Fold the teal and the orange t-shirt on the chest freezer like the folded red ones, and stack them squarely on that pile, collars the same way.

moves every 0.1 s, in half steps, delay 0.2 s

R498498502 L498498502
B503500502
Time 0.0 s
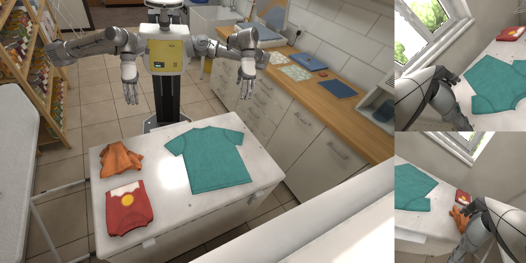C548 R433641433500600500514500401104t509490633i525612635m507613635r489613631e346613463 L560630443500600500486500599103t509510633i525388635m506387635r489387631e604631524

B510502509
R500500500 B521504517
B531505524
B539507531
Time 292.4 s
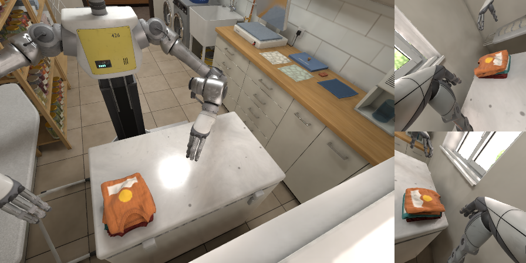C548 R386643301513599494591486461104t509490633i525613635m507613636r489613632e294610373 L506646364494598483534518592103t509510633i525393636m507388635r488387631e531638474

done
